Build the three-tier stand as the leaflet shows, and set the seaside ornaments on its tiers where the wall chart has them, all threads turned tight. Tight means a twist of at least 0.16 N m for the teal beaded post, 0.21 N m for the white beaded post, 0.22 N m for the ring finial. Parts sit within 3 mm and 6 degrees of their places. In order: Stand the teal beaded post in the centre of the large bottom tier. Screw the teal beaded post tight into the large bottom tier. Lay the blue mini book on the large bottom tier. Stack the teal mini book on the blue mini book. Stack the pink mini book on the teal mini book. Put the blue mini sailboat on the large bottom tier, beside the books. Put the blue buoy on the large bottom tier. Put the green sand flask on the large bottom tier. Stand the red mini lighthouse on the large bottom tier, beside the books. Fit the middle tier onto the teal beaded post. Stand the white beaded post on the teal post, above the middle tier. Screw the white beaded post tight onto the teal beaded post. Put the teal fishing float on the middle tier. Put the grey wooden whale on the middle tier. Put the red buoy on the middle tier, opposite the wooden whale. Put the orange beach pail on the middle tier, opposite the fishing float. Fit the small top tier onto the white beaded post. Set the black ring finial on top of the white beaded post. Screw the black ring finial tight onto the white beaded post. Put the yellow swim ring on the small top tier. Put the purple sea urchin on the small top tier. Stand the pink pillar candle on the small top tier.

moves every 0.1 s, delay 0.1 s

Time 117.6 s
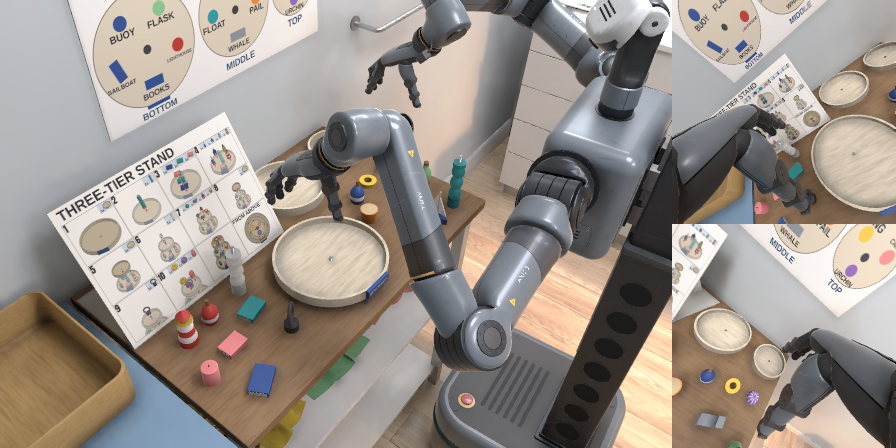C543 R531685555500600500418500557096t517487622i529606624m506607625r482607621e613653604 L487681459500600501581500442096t517513622i529394623m506393625r482393621e550692392

hold
B499500505
B496500517
B492500534
R501499497 L501499497 B489499550
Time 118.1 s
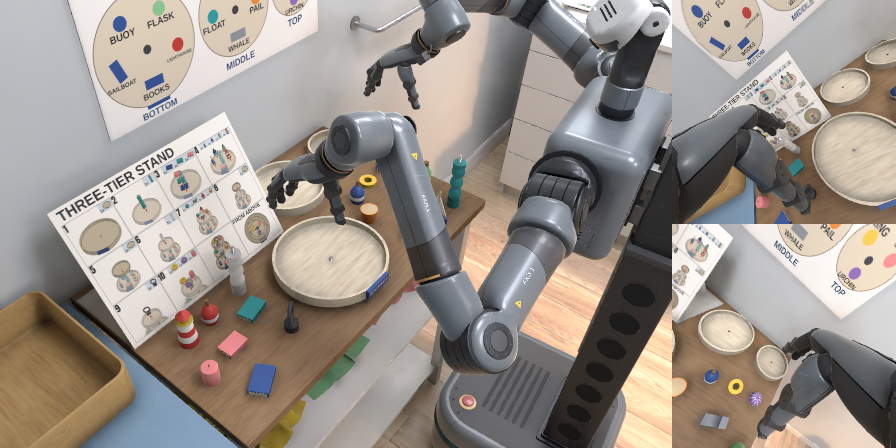C543 R529685550500600499415500553096t517487622i529606624m506607625r482607621e609653602 L490681452501600500584500446096t517513622i529394623m506393625r482393621e556692387

B486499561
R500499497 L501500497 B484499567
B484499568
B485499566
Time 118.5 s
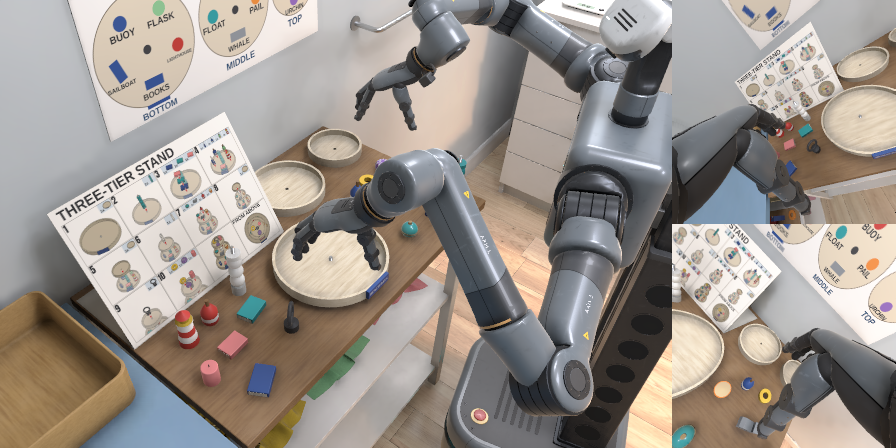C543 R524685520500600500406500533096t517487622i529606624m506607625r482607621e593653591 L508681416500600501594500465096t517513622i529394623m506393625r482393621e583693370

B486499560
B488499549
R500500501 B492500535
L499500502 B496500518
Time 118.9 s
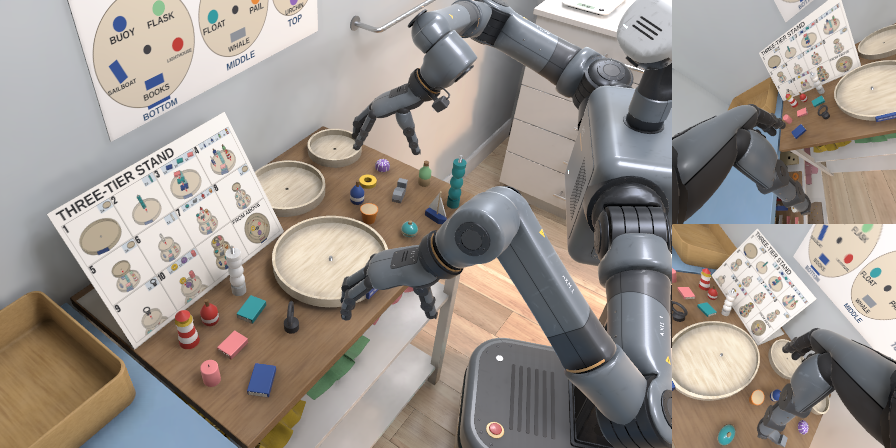C543 R525684503500600500402500521096t517487622i529606624m506607625r482607621e581653581 L522681397500600501597500478096t517513622i529394623m506393625r482393621e606693361

R499501503 L498500503
R499501504 L498500503
hold
hold
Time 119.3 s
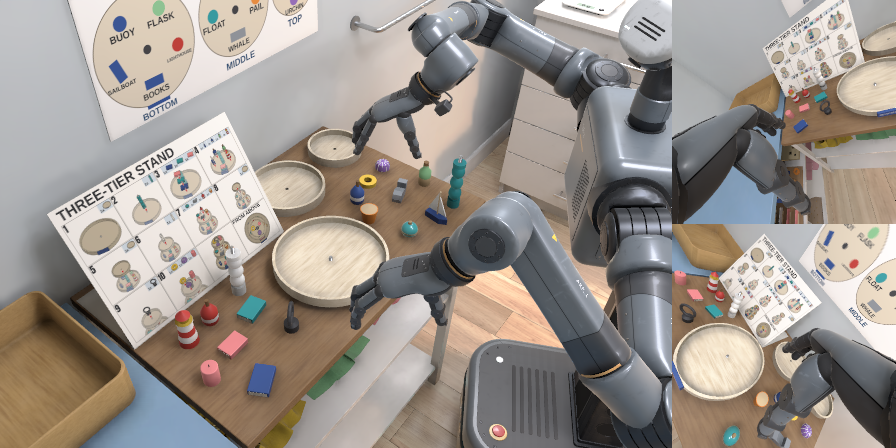C543 R525685503500600500402500520096t517487622i529606624m506607625r482607621e581653580 L522681397500600501598500479096t517513622i529394623m506393625r482393621e607692360

hold
hold
hold
hold
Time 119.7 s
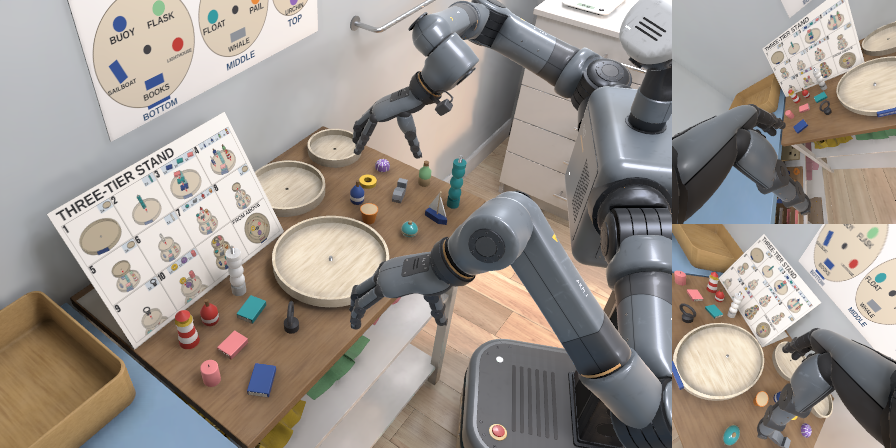C543 R525685503500600500402500520096t517487622i529606624m506607625r482607621e581653581 L522681397500600501598500478096t517513622i529394623m506393625r482393621e607692360

R501500499499500500500
R502502496497500499500
R504504493494499498500
R506505490491499497500e502504504
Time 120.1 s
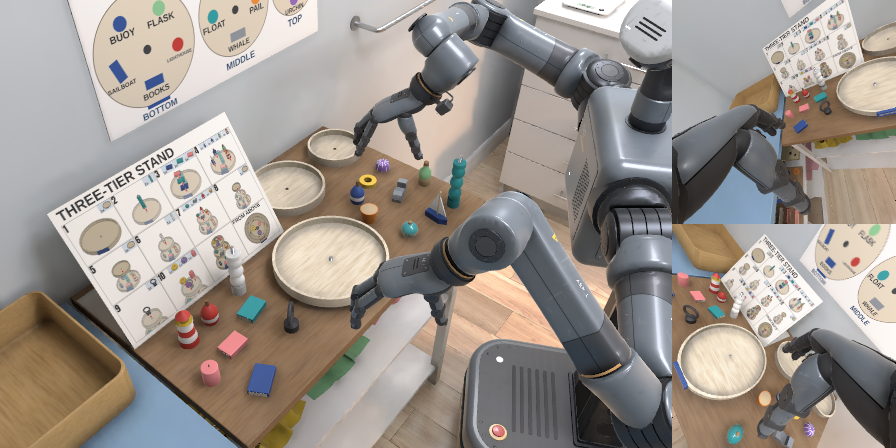C543 R526686501502600495402502519096t517487622i529606624m506607625r482607621e581655581 L523681397500600501598500479096t517513622i529394623m506393625r482393621e607692360

R508506486488499496500e503503505
R511506482484499494500e503507506
R514505479481500492500e503512508
R516503477478501491500e504511508
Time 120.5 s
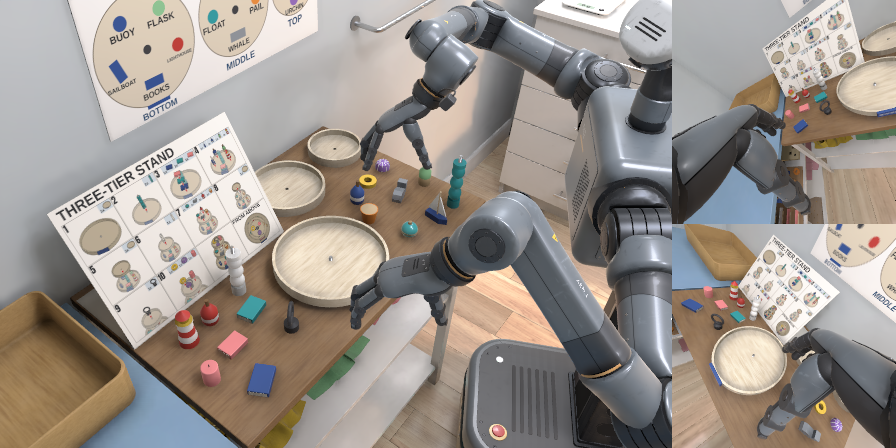C543 R532688491512594469403518516096t517487622i529606623m506607625r482607621e582658583 L523681397500600501598500479096t517513622i529394623m506393625r482393621e607692360

R518500474474502489500e505513509
R520495473471503487500e507514511
R521489472468505485500e508517512
R520482474465507482500e510518513
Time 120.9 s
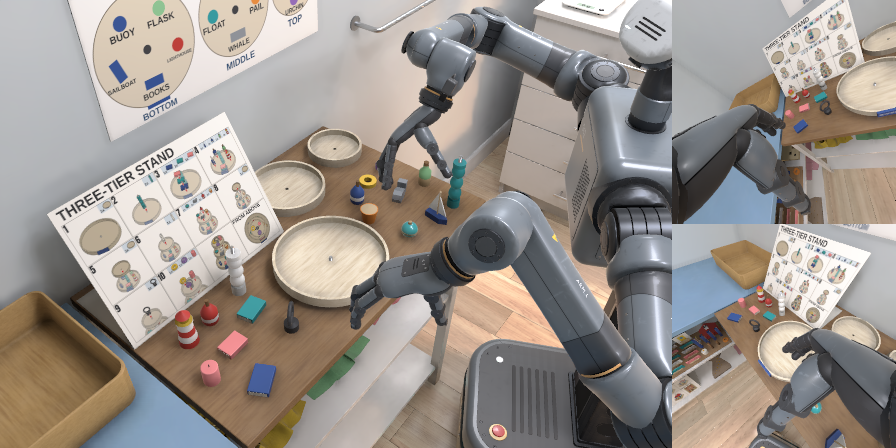C543 R540685479525573436409539509096t517487622i529606623m506607625r482607621e585663588 L523681397500600501598500479096t517513622i529394623m506393625r482393621e607692360

R518474477463509478500e511518513
R513467482461511475500e512518512
R507460489459514472500e513521515
R498456498458516468500e515522513
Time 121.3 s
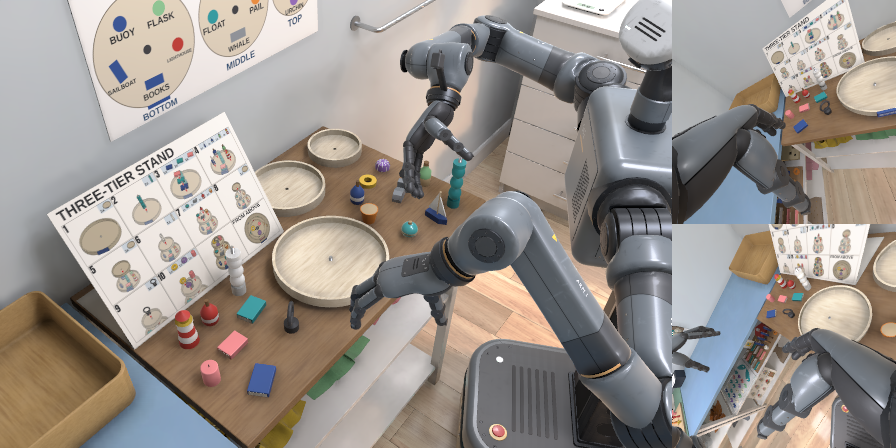C543 R546669470527515405430571491096t517487622i529606623m506607625r482607621e590671594 L522681397500600501598500479096t517513622i529394623m506393625r482393621e607692360

R488455509457518465500e517521513
R477457521456520462500e519520513
R466464534455522458500e521521513
R457475545455523455500e522521512
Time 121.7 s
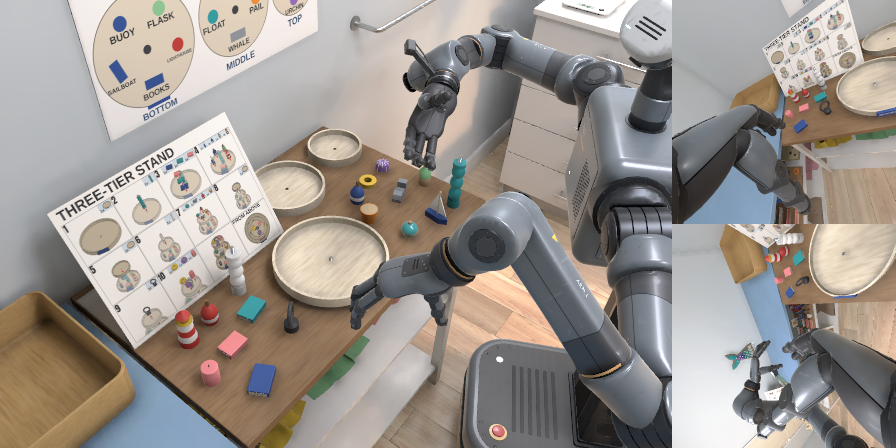C543 R535648479487449415469583454096t517487622i529606623m506607625r482607621e598679599 L523681397500600501598500479096t517513622i529394623m506393625r482393621e607692360

R453487554455523454500e521519510
R455497555457521455500
R463504546460517458500
R474503531464511463500e503514499
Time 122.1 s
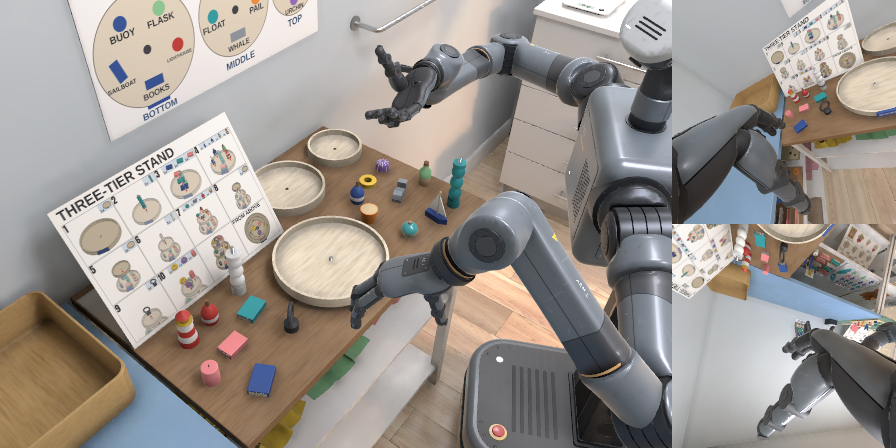C543 R514645502427440466497552414096t517487622i529606623m506607625r482607621e605685603 L523681397500600501598500478096t517513622i529394623m506393625r482393621e607692360

R484502515469505467500e496514495
R491502503473500470500e492512493
R495505496476498470500e490510492
R496512497480499469500e492508493
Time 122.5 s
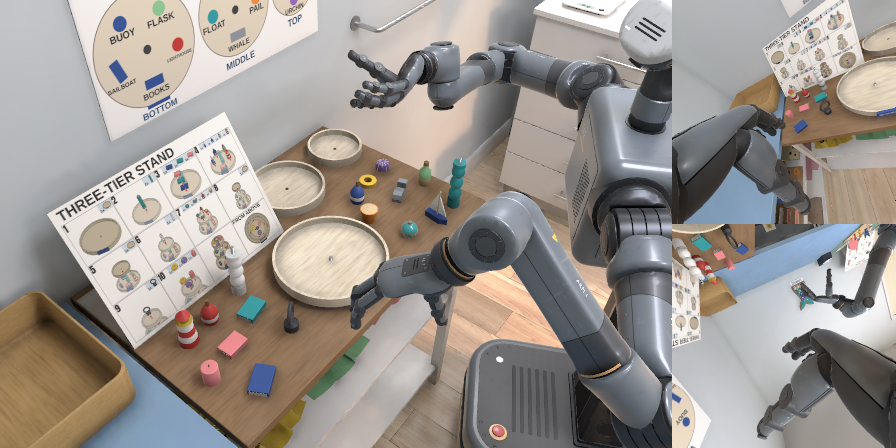C543 R508648506403478488511506401096t517487622i529606623m506607625r482607621e603690600 L523681397500600501598500479096t517513622i529394623m506393625r482393621e607693360

R496521503484501469500e497504497
R496529512489503468500e502502501
R498536521494505467500e506499504
R503541526498506467500e509496506
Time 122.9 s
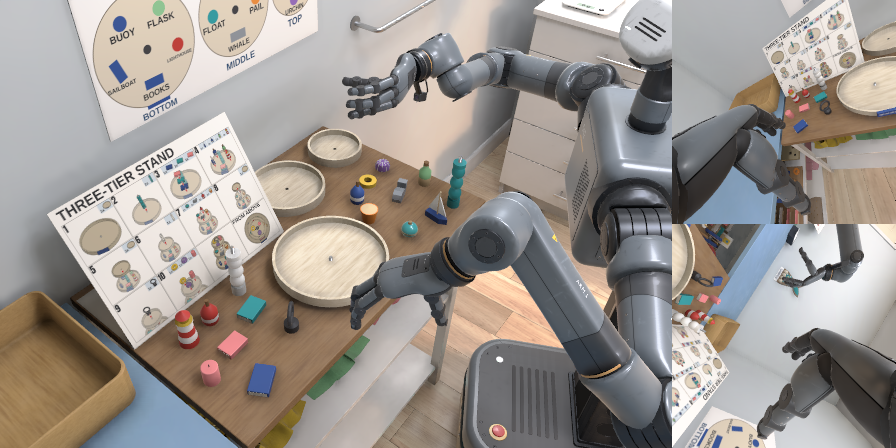C543 R506664513403525493504488401096t517487622i529606623m506607625r482607621e603691600 L522681397500600501598500479096t517513622i529394623m506393625r482393621e607693360

R510542526501505468500e511496507
R518541523502503469500e511494507
R526539519502501469500e512495507
R532534515503499470500e510495506
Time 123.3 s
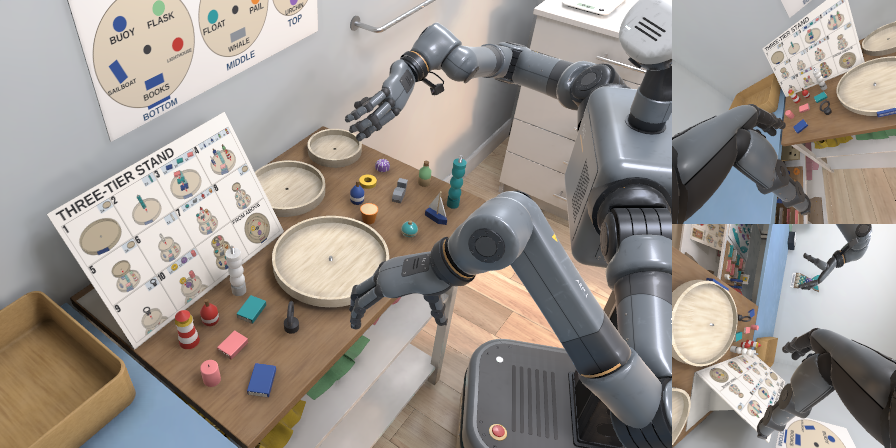C543 R516683522424565498496492400096t517487622i529606623m506607625r482607621e609690603 L522681397500600501598500479096t517513622i529394623m506393625r482393621e607692360

R537529512504496472500e510495506
R541525510504494474500
R542520508504493475500
R542515507504493477500
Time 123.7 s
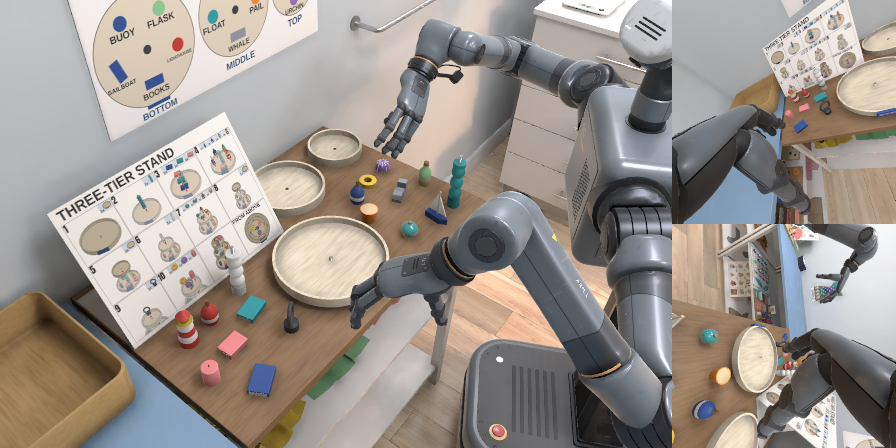C543 R535694527454589497503499400096t517487622i529606623m506607625r482607621e613687606 L523681397500600501598500479096t517513622i529394623m506393625r482393621e607692360

R542511507503492479500
R541508507503492481500
R538504506503491483500
R534502506502491485500
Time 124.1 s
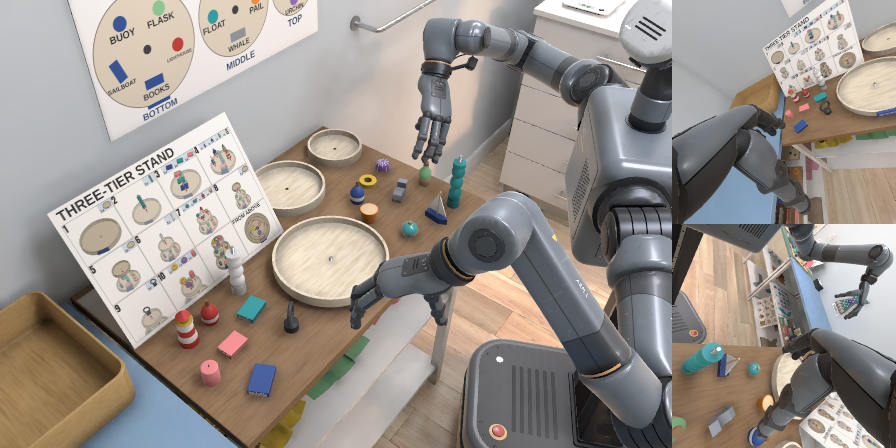C543 R554698530479598497516501401096t517487622i529606623m506607625r482607621e617685608 L523681397500600501598500479096t517513622i529394623m506393625r482393621e607692360

R530500506502492487500
R527499505502493489500
R523498505502494491500
R519498504501494492500
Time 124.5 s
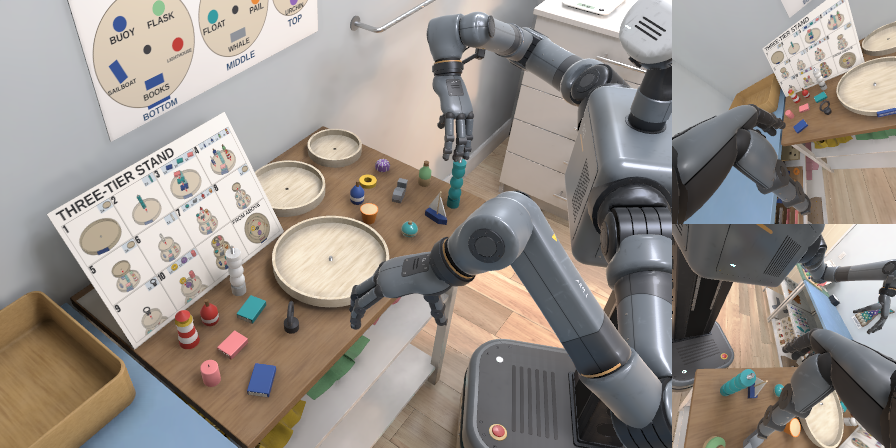C543 R566698532494600499527501404096t517487622i529606623m506607625r482607621e619684609 L523681397500600501598500479096t517513622i529394623m506393625r482393621e607692360

R515498503501495494500
R510499503501497496500
R506499502500498497500
R503500501500499498500
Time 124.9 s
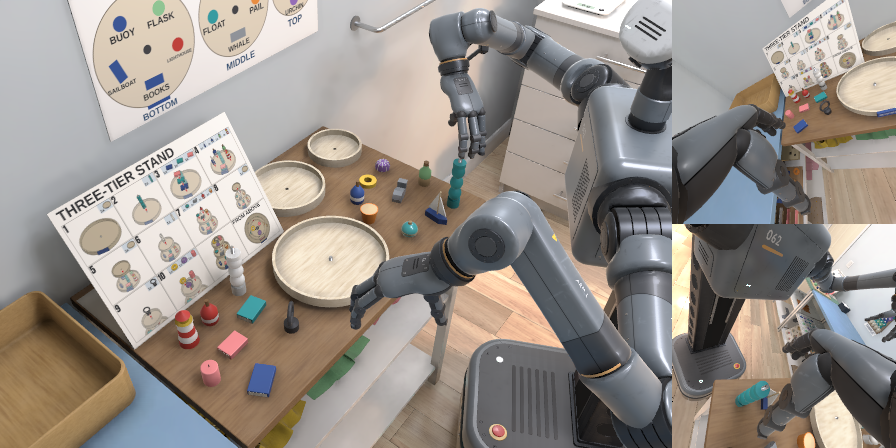C543 R570697533500600499532499405096t517487622i529606623m506607625r482607621e620683609 L523681397500600501598500479096t517513622i529394623m506393625r482393621e607692360

hold
hold
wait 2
Rr501487502
Rr503461495
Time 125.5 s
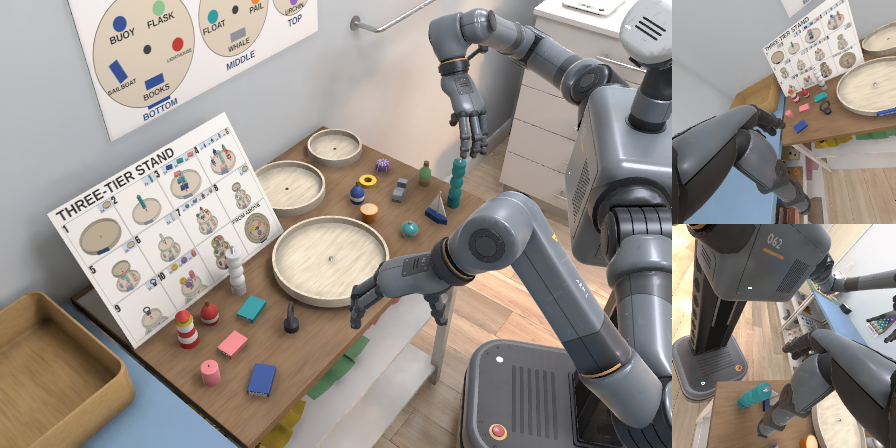C543 R570697533500600500532500405096t517487622i529606623m506607625r482606621e620683609 L523681397500600501598500479096t517513622i529394623m506393625r482393621e607692360

Rr505440469
Rr503450451
Rr501477456
Rr500495476
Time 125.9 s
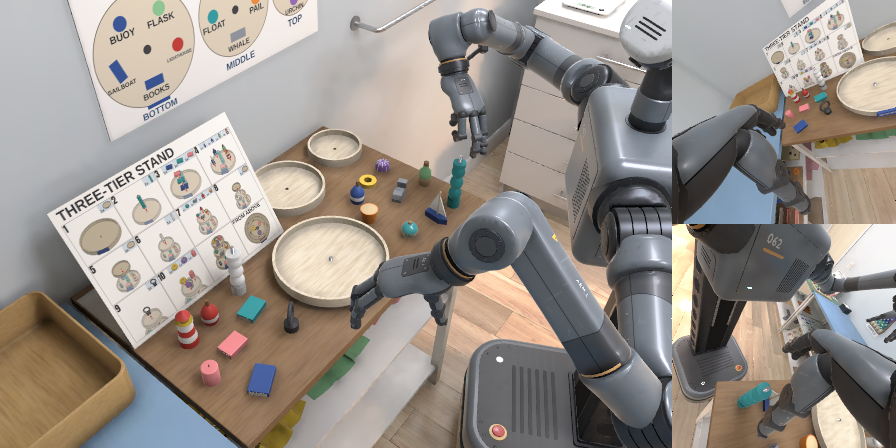C543 R570697533500600500532500405096t517487622i529606623m506607625r487541583e620683609 L523681397500600501598500479096t517513622i529394623m506393625r482393621e607692360

hold
Rr500500496
Rr500500498
Lr501513502
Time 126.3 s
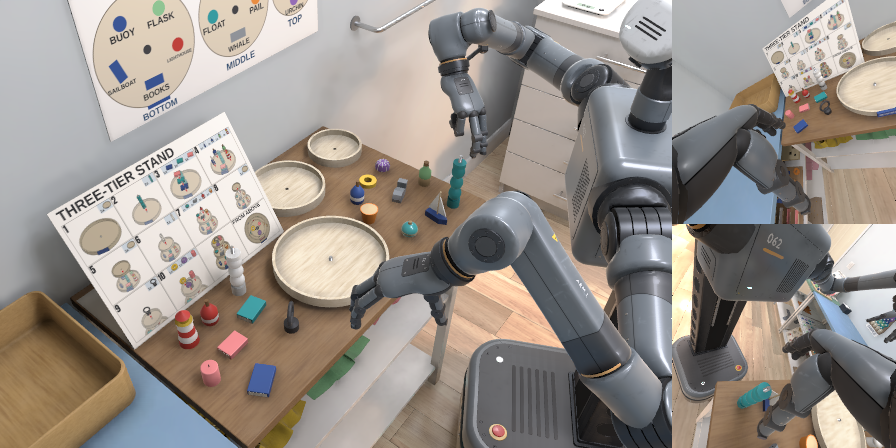C543 R570697533500600500532500405096t517487622i529606623m506607625r487540567e620683609 L523681397500600501598500479096t517513622i529394623m506393625r482394621e607692360

Lr504545493
Lr505560469
Lr503547451
Lr501521456
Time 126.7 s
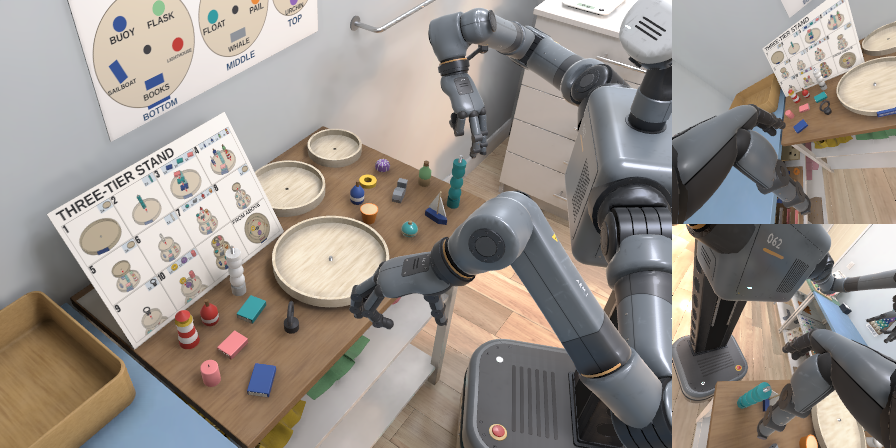C543 R570697533500600500532500405096t517487622i529606623m506607625r487540567e620683609 L523681397500600501598500479096t517513622i529394623m506393625r487458582e607692360

hold
hold
R500511499t500501500i500499500m500499500 Lr500500497
R499520499t500506502i499494501m500493500
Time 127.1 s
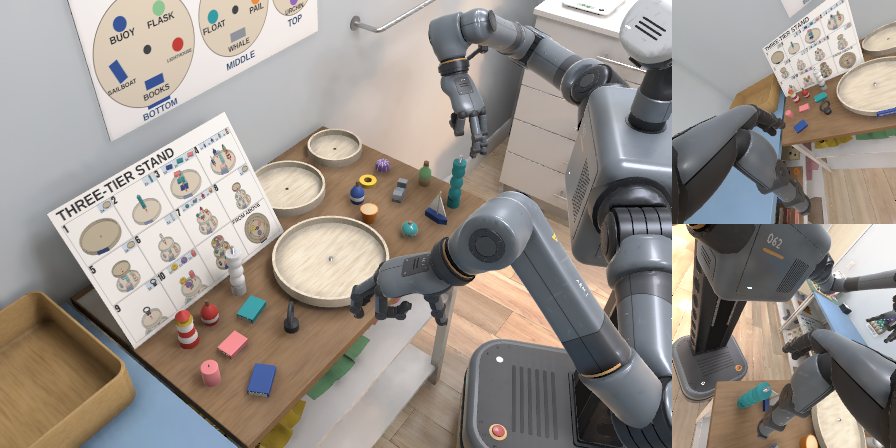C543 R570700533500600500532500405096t517487622i529605624m506606625r487540567e620684609 L523681397500600501598500479096t517513622i529394623m506393625r487460567e607692360

R500515500t500512502i499489501m500488500
R500505500500500501500t500514501i499486501m500488500
R500500500t500511500i499488500m500488500
Rt500509499i499489500m500488500
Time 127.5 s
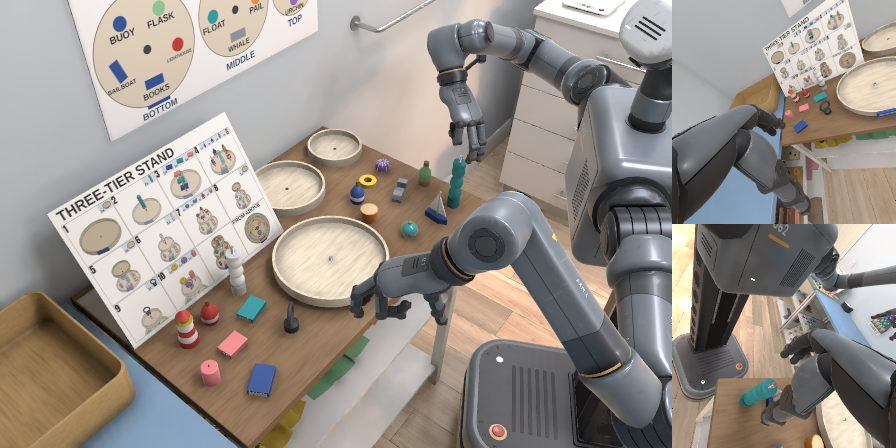C543 R570703533500600500532500405070t517503624i527588625m506591625r487540567e621686609 L523681397500600501598500479096t517513622i529394623m506393625r487460567e607692360

Rt500511500i499489500m500488500
Rt500513500i499489500m500488500
Rt500505500i500499500m500499500
Rt500514499i500495500m500495499r500500498
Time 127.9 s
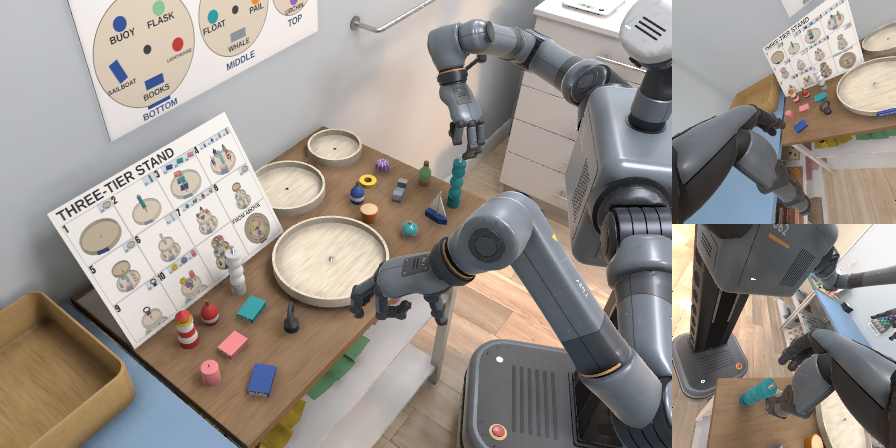C543 R570703533500600500532500405048t517514624i526578625m506579625r487540567e621686609 L523681397500600501598500479096t517513622i529394623m506393625r487460567e607692360

Rt500501500i500497500m500496500r500501500
Ri500499500m500498500r500500501
Rt500509499i500494499m500494499r500500499
Rt500501500i500499500m500499500r500500501
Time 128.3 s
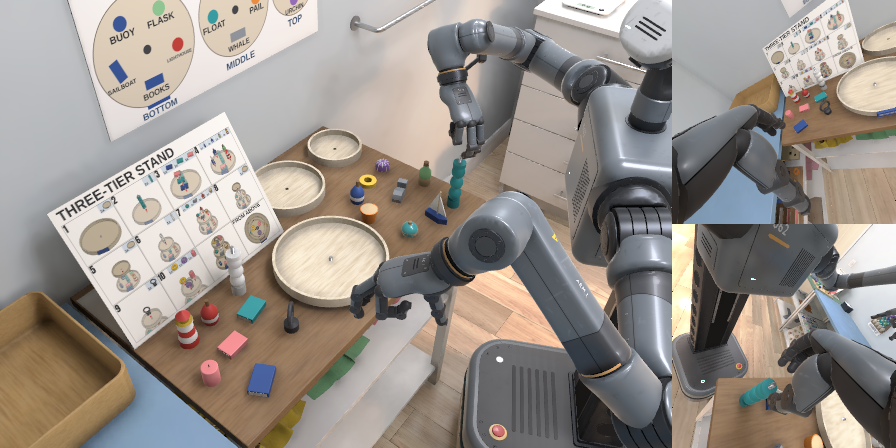C543 R570703533500600500532500405040t517519624i526576625m506576624r487540566e621686609 L523681397500600501598500479096t517513622i529394623m506393625r487460567e607692360

Rt500499500
Rr500500501
hold
hold
hold
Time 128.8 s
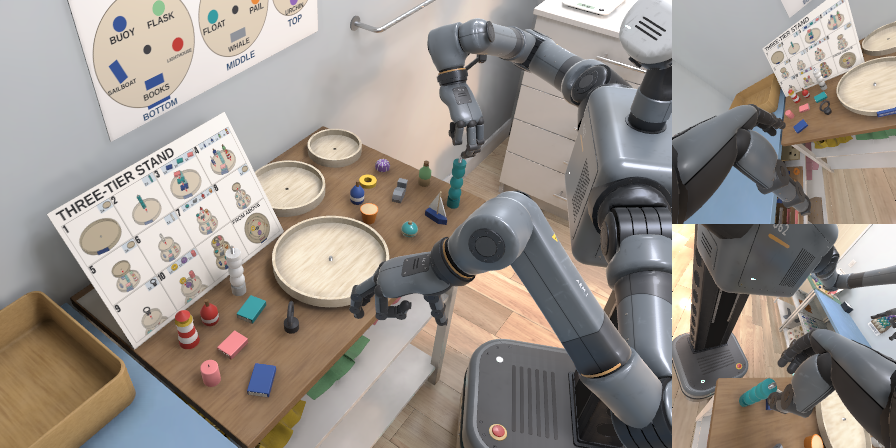C543 R570703533500600500532500405041t517518624i526575625m506575624r487540567e621686609 L523681397500600501598500479096t517513622i529394623m506393625r487460567e607692360

R500512500
R500524500
R500527500
R500524500
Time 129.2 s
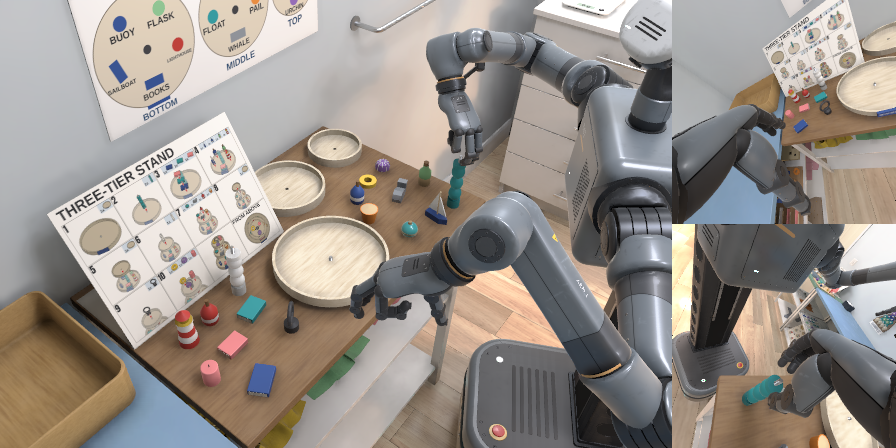C543 R569711533500600500531500405041t517518624i526575625m506575624r487540567e623688609 L523681397500600501598500479096t517513622i529394623m506393625r487460567e607692360

R501514500
R501504500
hold
Rt500503500i500497500m500498500
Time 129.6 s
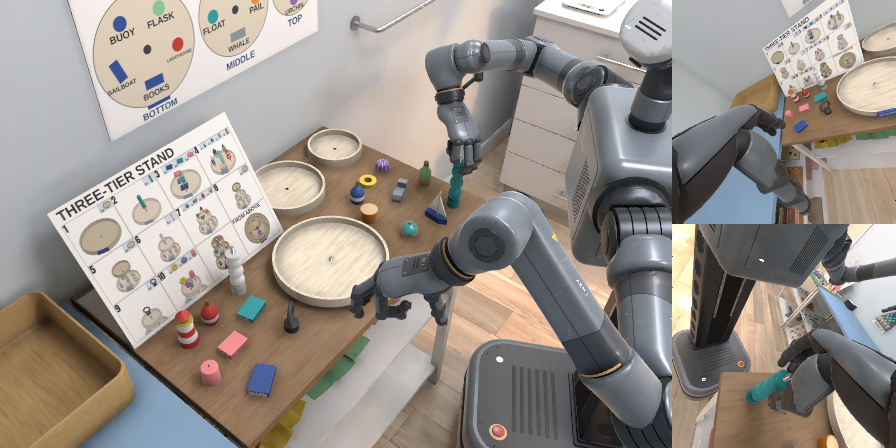C543 R570714533500600500532500405041t517518624i526575625m506575624r487540567e625690609 L523681397500600501598500479096t517513622i529394623m506393625r487460567e607692360

Rt500505500i499494500m500495500
Rt500505500
Rt500504500i499494500m500495500
Rt500504500i499494500m500495500
Rt500504500i499494500m500495500
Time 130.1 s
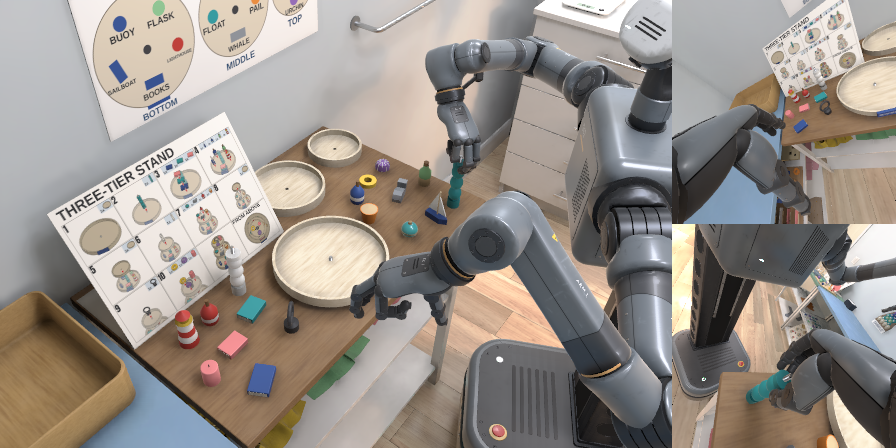C543 R570714533500600500532500405028t517524624i525568625m506569624r487540567e625690609 L523681397500600501598500479096t517513622i529394623m506393625r487460567e607692360

Rt500504500i499494500m500495500
Rt500503499i500497499m500499499
Rt501511497i500495498m500496498r500500498
Rt502519495i499492497m500493497r500500497
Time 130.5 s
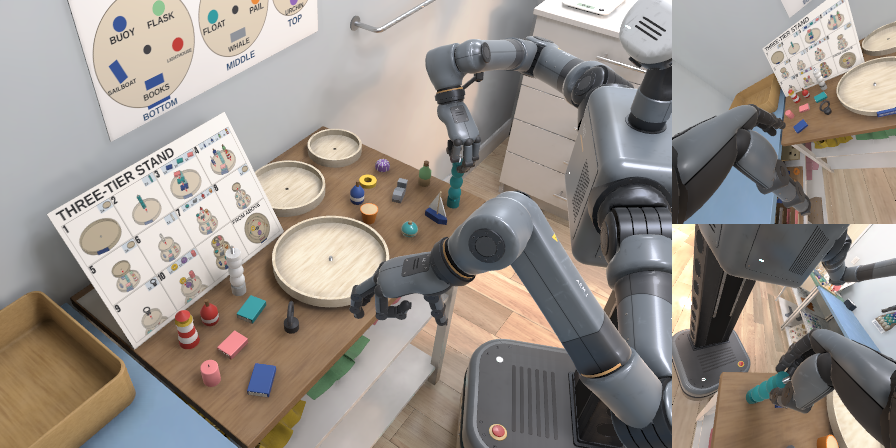C543 R570714533500600500532500405024t517524624i525564625m506566624r487540567e625690609 L523681397500600501598500479096t517513622i529394623m506393625r487460567e607692360

Rt502521494i499490497m500491497r500500497
R500500500i499489497m500490497r500500497
Rr500500497
Rr500500497
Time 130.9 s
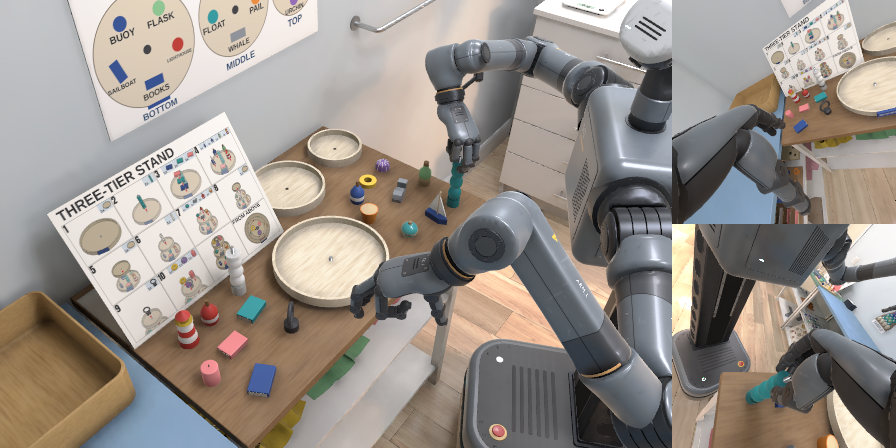C543 R570715533500600500532500405021t517527623i525563625m506566624r487540563e625690609 L523681397500600501598500479096t517513622i529394623m506393625r487460567e607692360

Rt502520494r500500497
R499497500
R498483499m500490496r500501497
R495466497500501500500
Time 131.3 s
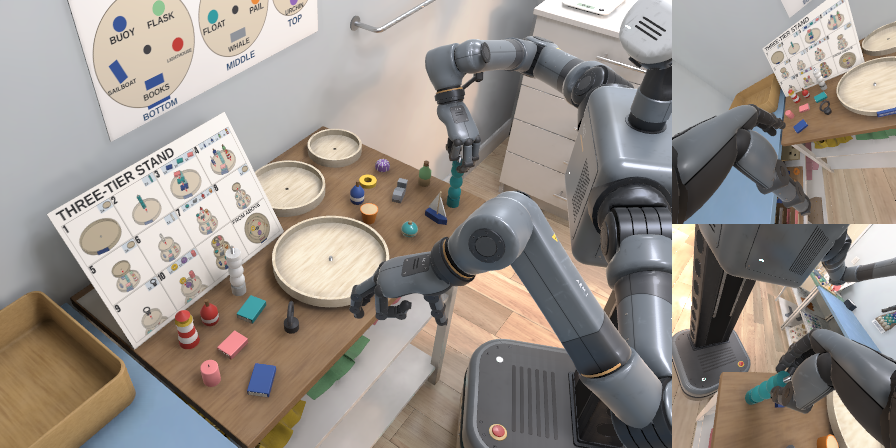C543 R569712533500600500531500405021t517527623i525563625m506566624r487541559e623689609 L523681397500600501598500479096t517513622i529394623m506393625r487460567e607692360

R491456493500502500500
R486454489500503500500r500501499
R477460484500505500500
R468470478500507500500
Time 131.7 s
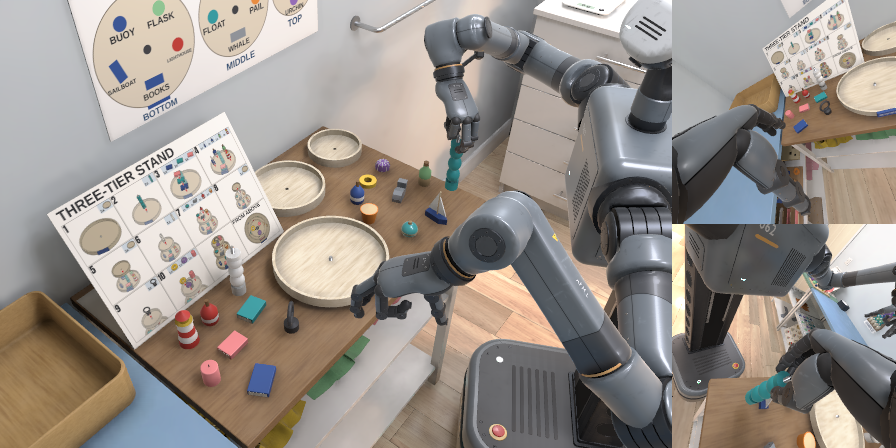C543 R563693528500600500527500404021t517527623i525563625m506566624r487542557e610684605 L523681397500600501598500479096t517513622i529394623m506393625r487460567e607692360

R462485473500508500500
R458497470500508500500
R457505470500509501500e467497478
R458509470500509501500e471496478
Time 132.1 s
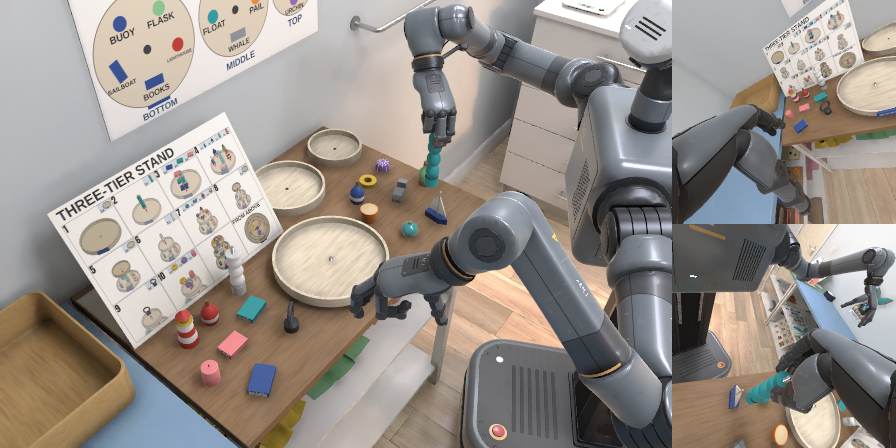C543 R548689517501600500517500401021t517527623i525563625m506566624r487542557e593681596 L522681397500600501598500479096t517513622i529394623m506393625r487460567e607693360

R458510470499509501500
R458511470499509502500
R458512470500509502500
R458512470500509501500
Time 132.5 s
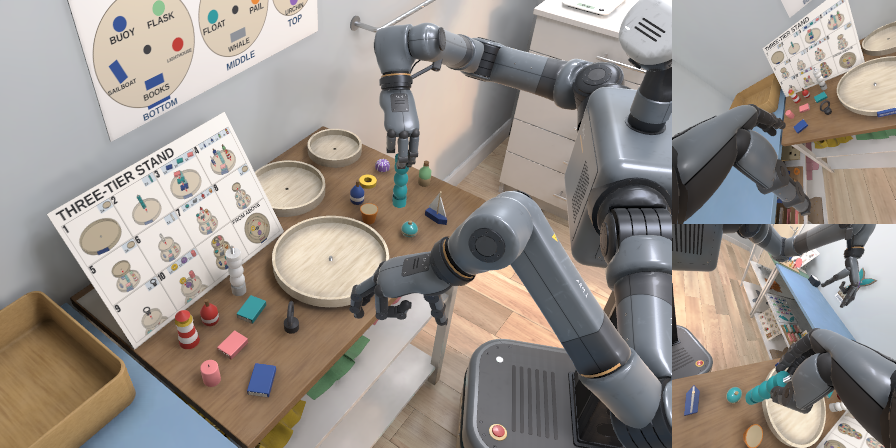C543 R527694502501600500502500400021t517527623i525563625m506566624r487542557e581680584 L523681397500600501598500479096t517513622i529394623m506393625r487460567e607693360

R458512471499509501500
R457512471499509502500
R457512471500509502500
R459513471500509502500
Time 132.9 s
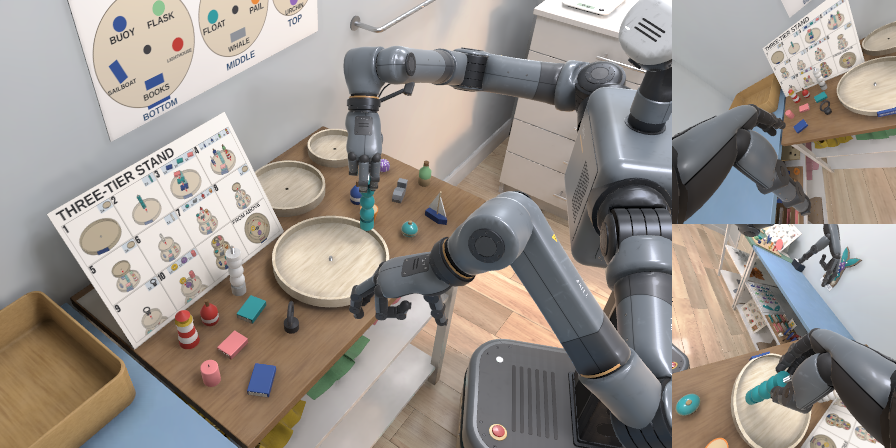C543 R511698491501600500490500400021t517527623i525563625m506566624r487542557e572679569 L522681397500600501598500479096t517513622i529394623m506393625r487460567e607693360

R465512475500507502500
R473511482500506502500
R486507491
R496503498
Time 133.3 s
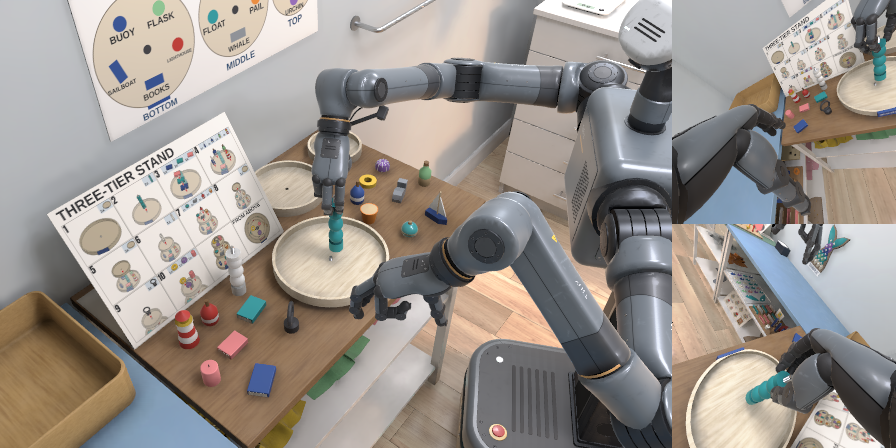C543 R497703481500600501480501402021t517527623i525563625m506566624r487542557e568678557 L522681396500600501598500479096t517513622i529394623m506393625r487460567e607693360

hold
R500500501
R499501500
R499507501499500500500
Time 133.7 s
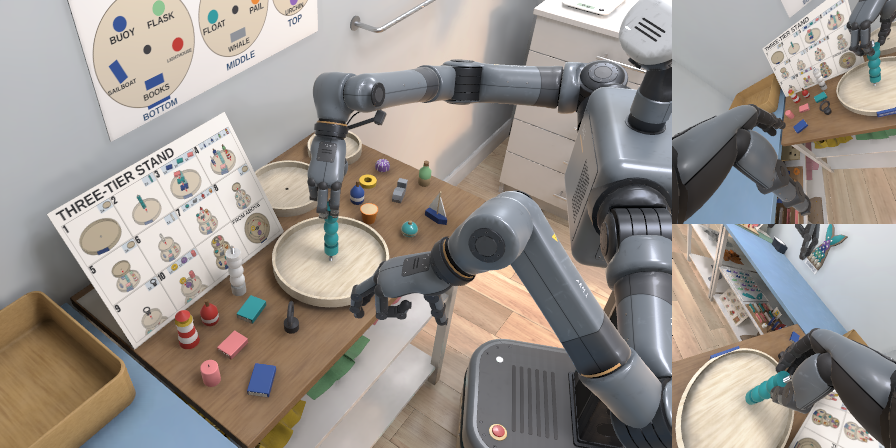C543 R497703481499600500480500402021t517527623i525563625m506566624r487542557e568678557 L523681397500600501598500479096t517513622i529394623m506393625r487460567e607693360

R500513501499500501500
R500512501499500501500
R500508501e501501503
R500505500
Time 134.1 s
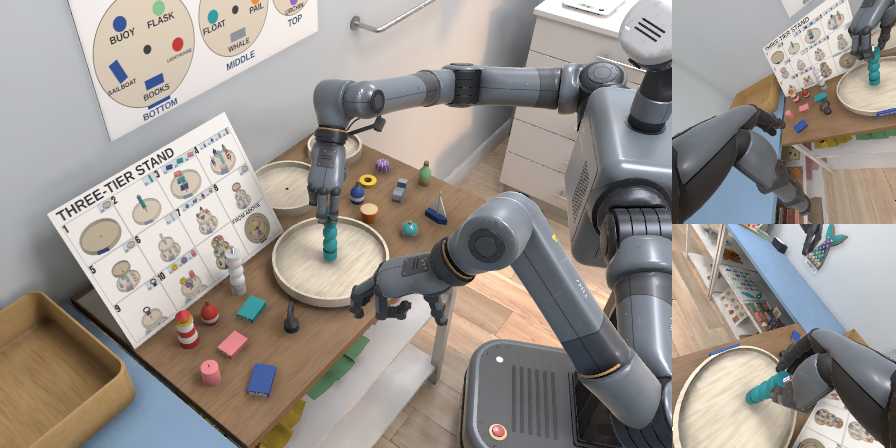C543 R497708481499600499480499402021t517527623i525563625m506566624r487542557e568680559 L522681397500600501598500479096t517513622i529394623m506393625r487460567e607692360

hold
hold
hold
R498501501500523499500
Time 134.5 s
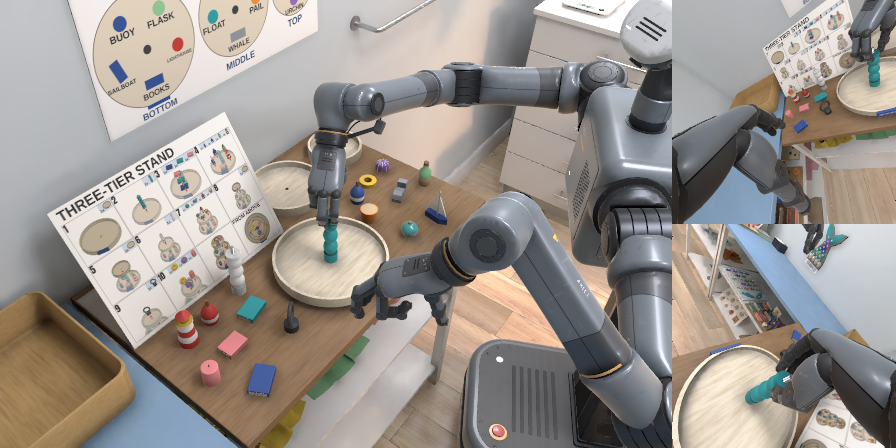C543 R497709481498600499480499402021t517527623i525564625m506566624r487542557e568680559 L523681397500600501598500479096t517513622i529394623m506393625r487460567e607692360

R497501501501545498500t501518495r500501499e508507520
R497501502500553499500
R497501502500555500500
R498501503500557500500t501517495 L499500501
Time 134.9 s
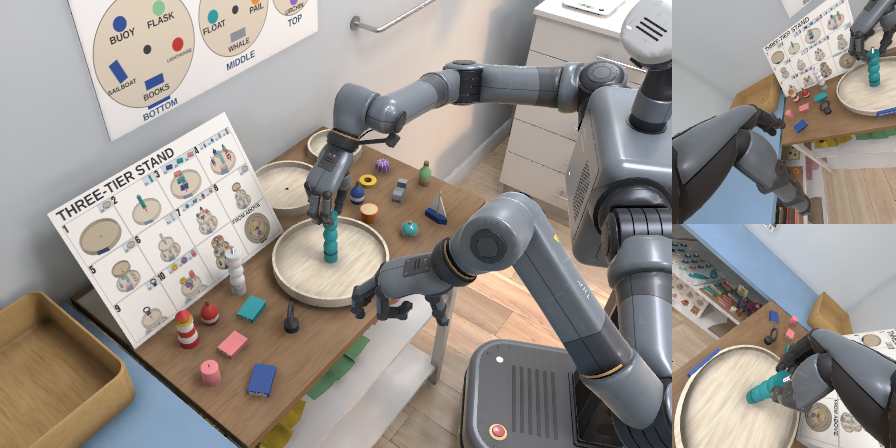C543 R497709480501600500427500432021t517527623i525564625m506566624r486543556e570682564 L523681396500600501598500479096t517513622i529394623m506393625r487460567e607692360

R498501503500558500500m500491497 L499500502
R498501504501560500500
R498501504501560500500i499490497
R499501504501560500500e491491453
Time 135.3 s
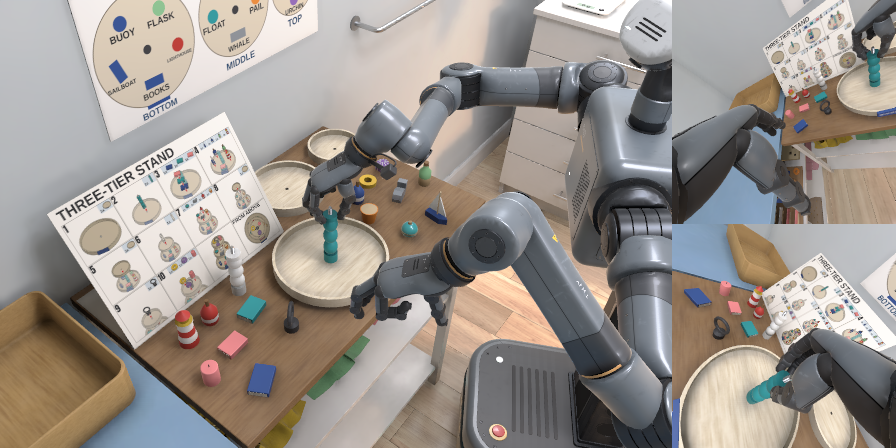C543 R496709480501600499401501512021t518527623i525564625m506566624r486543556e567681552 L523681397500600501598500479096t517513622i529394623m506393625r487460567e607692360

R500501504502559500500t500516496e493472451
R500501504502544500500t500508499i500495499m500496499e496468462
R501500504501521500500t500501500i500501500m500501500e498481483
Rt500500499e500489498
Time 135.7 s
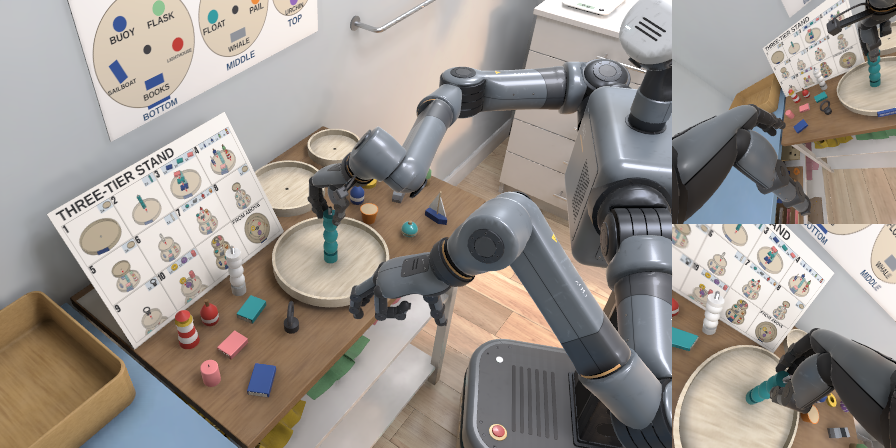C543 R495709480500600499435501576023t518525624i525564625m506566624r486543556e565671537 L522682396500600501598500479096t517513622i529394623m506393625r487460567e607692360

Rt500499500i500502500m500502500
R500500501500484500500t499499500i500502500m500503500 L501499500
R500500499500460500500t500499500i500503500m500504500e502498542
R501501500500445500500t500499499i500503500
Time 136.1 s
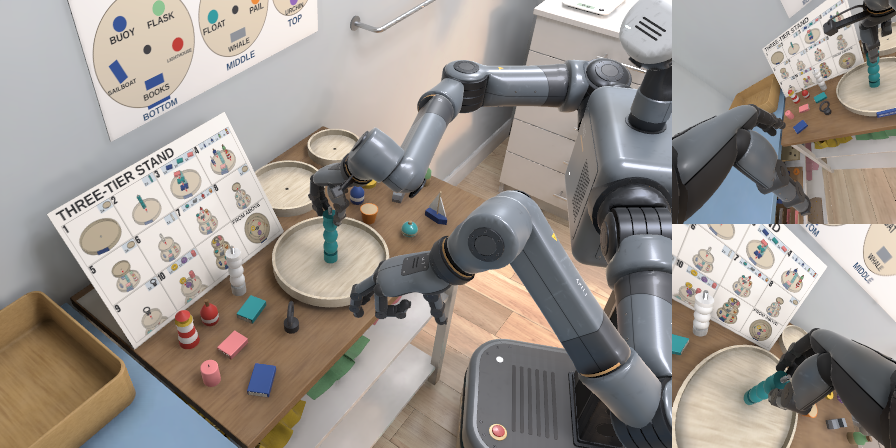C543 R496709481500600499423501564029t518522624i525566625m506569624r486543556e565669545 L522681397500600501598500478096t517513622i529394623m506393625r487460567e607692360

R502501501500440500500
R502500500499440499500
R501499499499440499500t499501500i500503500r500498504
R501499499499442500500r500498506
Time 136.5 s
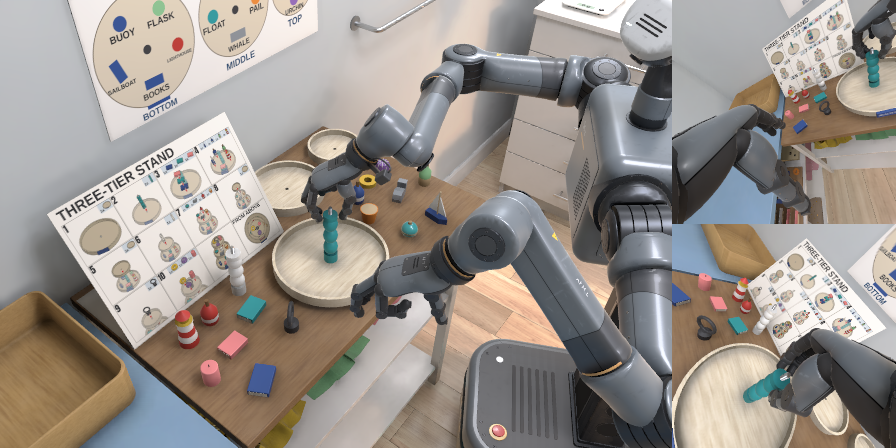C543 R496709481502600500402502482032t518521623i526569625m506571624r486543556e570672564 L523681397500600501598500478096t517513622i529394623m506393625r487460567e607692361

R501499500498446501500r500498506
R501499501498449500500t500502500i499494499m500497500r500499507
R500499500499450500500t500504500m500496500
R500498499498451500500i500499499m500496500
